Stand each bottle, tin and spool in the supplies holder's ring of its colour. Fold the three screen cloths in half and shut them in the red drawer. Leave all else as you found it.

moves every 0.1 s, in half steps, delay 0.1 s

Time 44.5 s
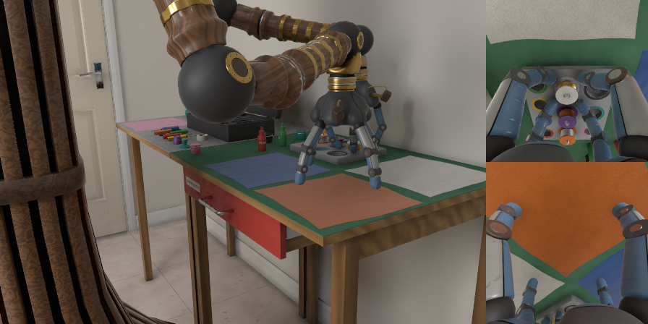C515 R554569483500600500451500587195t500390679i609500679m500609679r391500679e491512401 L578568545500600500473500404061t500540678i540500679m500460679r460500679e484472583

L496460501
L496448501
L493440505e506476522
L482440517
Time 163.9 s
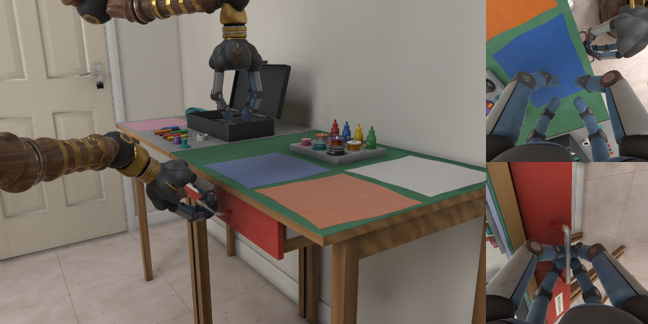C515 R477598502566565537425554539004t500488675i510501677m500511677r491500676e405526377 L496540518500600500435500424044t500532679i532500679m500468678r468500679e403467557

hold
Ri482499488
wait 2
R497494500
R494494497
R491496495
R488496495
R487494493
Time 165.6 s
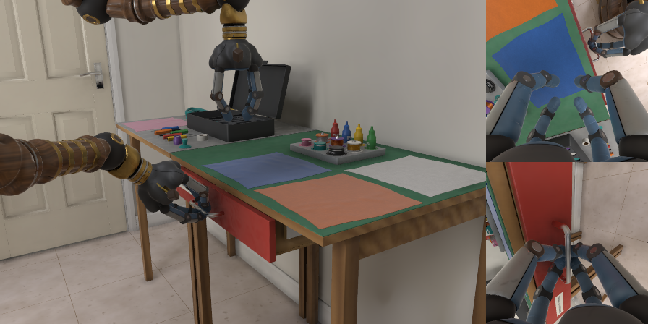C515 R473598499566565537425554540004t500488675i510501677m500511677r492500676e406526373 L496540518500600500435500424044t500532679i532500679m500468678r468500679e403467557

R484496491
R478496488499500501500
R475494485499500504500
R471494484497500506500
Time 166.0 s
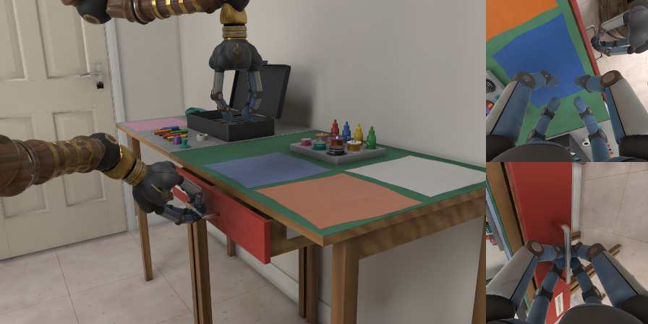C515 R469598497566565537425553539004t500488675i510501677m500511677r492500676e407526372 L496540518500600500435500424044t500532679i532500679m500468678r468500679e403467557

R468496482496500507500
R465496479495500509500e511498488
R464494480495500509500i482500489e512498490
R467494480495500509500
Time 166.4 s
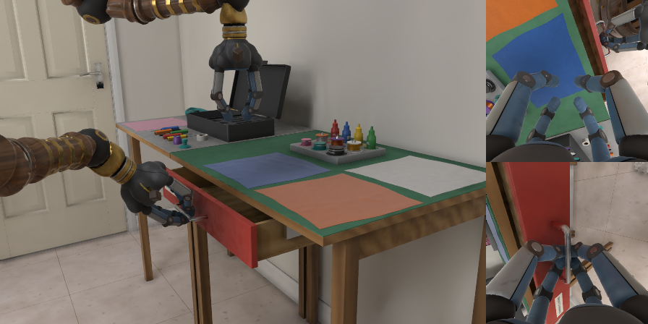C515 R462598493562570535422550538004t500488675i510500677m500511677r492500676e409525368 L496540518500600500435500424044t500532679i532500679m500468678r468500679e403467557

R467494480495500509500
R465496482495500509500
R465496482495500509500t500507495
R467494480495500509500m499481488
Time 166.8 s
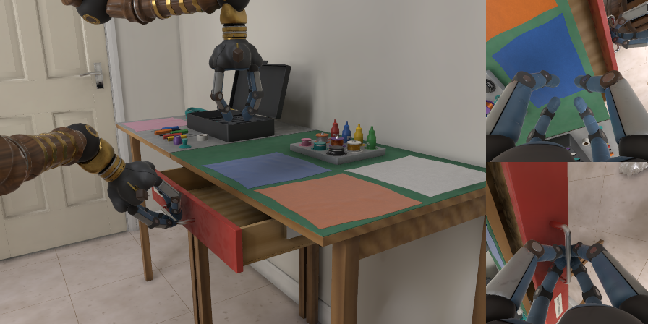C515 R455598489558575532420547536004t500488675i511500678m501511677r492500676e411525364 L496540518500600500435500424044t500532679i532500679m500468678r468500679e403467557

R464494480495500509500i482499489
R465496482496500510500m499481487
R465494482496500510500i483500489
R467494480495498509500
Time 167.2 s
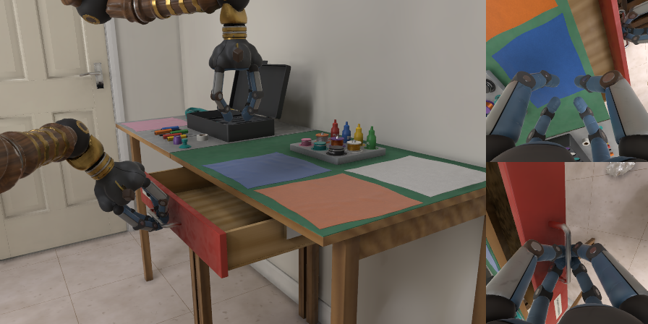C515 R448598486554579530417543535004t500488675i511500678m501511677r492500676e411525361 L496540518499600500435500424044t500532679i532500679m500468678r468500679e403467557

R468494482495498509500
R470494483495500509500m499481487
R472494486496500507500
R478494488496500507500
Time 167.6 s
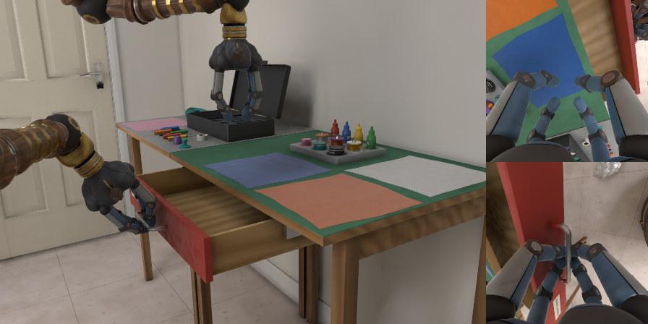C515 R440598481549583527414539533004t500488675i511500678m501511677r492500676e412524359 L496540518500600500435500424044t500532679i532500679m500468678r468500679e403467557

R483494492
R488494495499500504500
Ri484500490
hold
